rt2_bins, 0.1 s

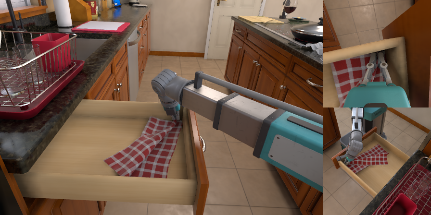R 607 421 792, 37 -25 -90, -16 -97 20, 2. Camera -107 468 1244, 87 1 -50, 3 -100 3

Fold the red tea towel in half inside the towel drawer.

0 128 128 130 128 128 128 239
